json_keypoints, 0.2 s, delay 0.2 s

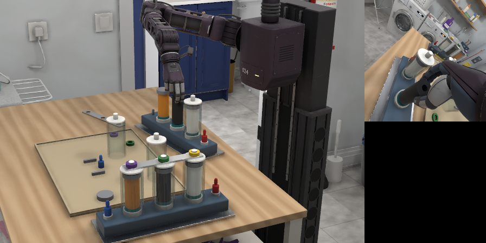R 409 -33 152, -1 1 -100, 38 93 0, 30, tips 12 14 104, 20 56 105, 5 56 105, -9 36 47, -18 35 42. Base. Camera 1463 1525 847, -52 -76 -38, -83 56 1
{"arm": {"points": [410.7, -34.3, 272.4, 399.8, -56.1, 152.3, 418.5, -10.0, 152.5], "thumb": [12.2, 14.0, 104.4], "index": [20.3, 56.3, 105.4], "middle": [5.1, 56.3, 105.1], "ring": [-8.9, 35.5, 47.1], "little": [-18.4, 35.3, 42.4]}, "base": [0.0, 0.0, 0.000]}

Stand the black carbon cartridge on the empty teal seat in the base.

{"arm": {"points": [410.3, -34.7, 266.6, 402.1, -49.9, 146.6, 415.4, -17.2, 146.7], "thumb": [13.2, 26.0, 102.4], "index": [19.3, 49.3, 103.4], "middle": [5.1, 50.3, 103.1], "ring": [-9.1, 35.7, 47.1], "little": [-18.0, 35.3, 42.2]}, "base": [0.1, -0.2, 0.000]}
